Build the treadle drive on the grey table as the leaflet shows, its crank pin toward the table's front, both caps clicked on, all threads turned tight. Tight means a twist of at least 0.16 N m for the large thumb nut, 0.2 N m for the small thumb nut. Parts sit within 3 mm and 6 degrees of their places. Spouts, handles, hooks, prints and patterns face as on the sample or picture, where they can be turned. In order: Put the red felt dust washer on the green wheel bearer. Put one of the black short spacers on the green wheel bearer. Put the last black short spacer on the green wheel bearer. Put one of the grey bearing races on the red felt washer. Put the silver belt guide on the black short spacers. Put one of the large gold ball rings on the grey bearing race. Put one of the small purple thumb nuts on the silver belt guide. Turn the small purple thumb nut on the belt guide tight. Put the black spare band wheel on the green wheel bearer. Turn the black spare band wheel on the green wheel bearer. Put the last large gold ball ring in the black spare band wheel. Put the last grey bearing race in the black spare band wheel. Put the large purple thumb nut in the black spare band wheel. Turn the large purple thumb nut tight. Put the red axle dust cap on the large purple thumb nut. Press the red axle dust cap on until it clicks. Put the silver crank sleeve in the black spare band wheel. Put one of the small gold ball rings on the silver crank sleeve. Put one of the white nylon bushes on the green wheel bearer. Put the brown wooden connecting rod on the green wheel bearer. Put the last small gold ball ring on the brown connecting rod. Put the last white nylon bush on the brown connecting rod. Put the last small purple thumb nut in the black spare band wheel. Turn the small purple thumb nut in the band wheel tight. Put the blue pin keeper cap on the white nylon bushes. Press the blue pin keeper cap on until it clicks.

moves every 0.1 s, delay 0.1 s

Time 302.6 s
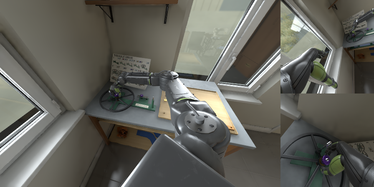C542 R448633394500600500413500548050t515515624i524579626m506579625r490540566l478539559e537569351 L420528210490596525535527410096t515512623i521394624m504394625r487393622l472396602e401546138 E452542

R501499500500494500500
R500499499500496500500
hold
hold
hold
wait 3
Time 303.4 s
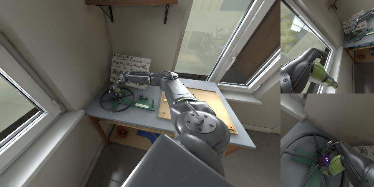C542 R448633394500600500410500543050t515515624i524579626m506579625r490540566l478539559e537570351 L420528210490596525535527410096t515512623i521394624m504394625r487393622l472396602e401546138 E452542

R496498484
R493497472500502500500e505494501
R502497482500508500500
R511497496500513501500
R518497511501517500500
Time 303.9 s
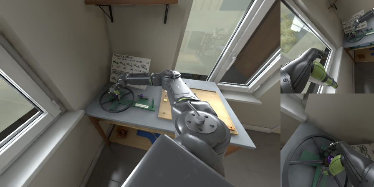C542 R449632387499600499415500553051t515515624i523579626m506582626r490540566l478539559e541568351 L420528210490596525535527410096t515512623i521394624m504394625r487393622l472396602e402546138 E452542

R522499522501519499500
R519500527500519499500m499491499
R512501525500519500500m500490499
R495500516501519500500i498493500m500498500
R480499508501519500500i500498500
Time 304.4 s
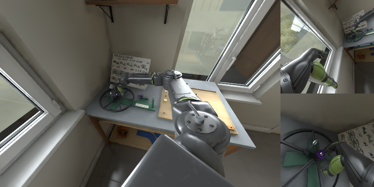C542 R454632398500600500436500577049t515515624i524580626m506578625r490540566l478539559e541568351 L420528210490596525535527410096t515512623i521394624m504394625r487393622l472396602e401546138 E452542

R471499497500518500500m500502500
R470499487500518500500i500501500e466501499
R476498477501515500500t504502500
R487498474501512500500t507507501
R505499479500507500500t502502500
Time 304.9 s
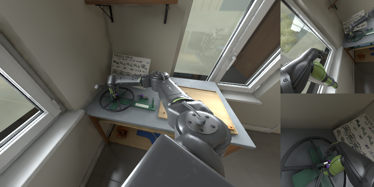C542 R442632393500600500463500593051t514513624i523579626m506579625r490540566l478539559e525569351 L420528210490596525535527410096t515512623i521394624m504394625r487393622l472396602e401545138 E452542

R519499488
R530499499
R535500508
R532501516m498490499
R520501519i498493500m499490499
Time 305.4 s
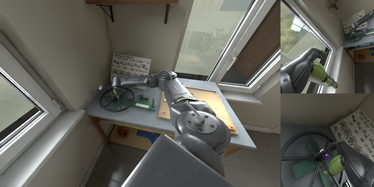C542 R453632391499600501466499594056t515514624i525587626m507583626r490540566l478539559e535569351 L420528210490596525535527410096t515512623i521394624m504394625r487393622l472396602e402545138 E452542

R499499520i499493499m500498500
R480499517i500498500m500501500e474500500
R469499506e468500499
R467499492i500501500e470501498
R474498479i500501500
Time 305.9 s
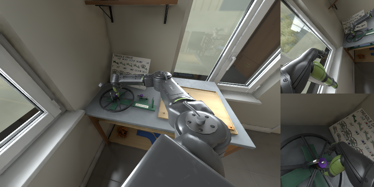C542 R447633398501600500467501594054t508510624i524578626m506579625r490540566l478539559e528569351 L420528210490596525535527410096t515512623i521394624m504394625r487393622l472396602e401546138 E452542

R486498473t507507501
R505499478t502502500
R520499487
R530499499t499500500
R534500509
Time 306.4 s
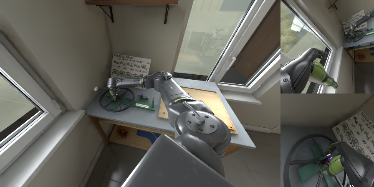C542 R447632388499600500466499594054t516515624i524579625m509587626r490540566l478539559e532570351 L420528210490596525535527410096t515512623i521394624m504394625r487393622l472396602e402546138 E452542

R533501517m497491499
R526502522m497488499
R503500521i497493500
R481499518m500499500e474500500
R469499506i500499500m501502500e466500500
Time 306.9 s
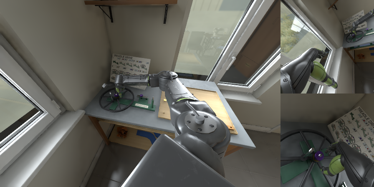C542 R453632398499600500466500594049t515515625i523579626m505577625r490540566l478539559e535569351 L420528210490596525535527410096t515512623i521394624m504394625r487393622l472396602e401546138 E452542

R468499493
R485498485i500501500
R503497485t506506500i500501500
R510499491500498500500
R506499497500495500500t501500500
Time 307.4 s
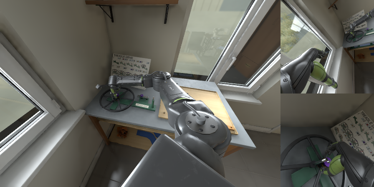C542 R446632394500600500466500594050t515514624i523579626m507579625r490540566l478539559e528569351 L420528210490596525535527410096t515512623i521394624m504394625r487393622l472396602e402545138 E452542

R502500500500491500500
R502500500500488500500
R502499500500485500500
R502499500500484500500
R503499500500484500500
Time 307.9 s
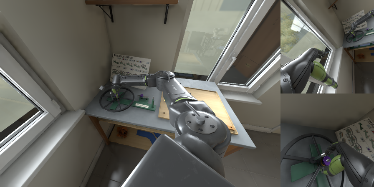C542 R447632393500600500444500583050t515514624i523579626m507579625r490540566l478539559e533569351 L420528210490596525535527410096t515512623i521394624m504394625r487393622l472396602e401545138 E452542

R503499500500484501500
R503499501500484500500
R502499500500484500500
R501499500500484500500e504496500
R502499500500484500500
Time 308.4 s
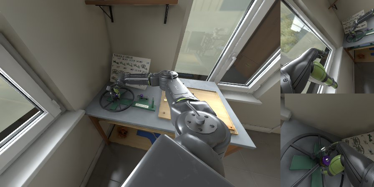C542 R448633394500600500421500562050t515514624i523579626m507579625r490540566l478539559e536568351 L420528210490596525535527410096t515512623i521394624m504394625r487393622l472396602e401545138 E452542

R502498500500485500500
R503499500500488500500
R502499500500491500500
R501499500500494500500
R500499499
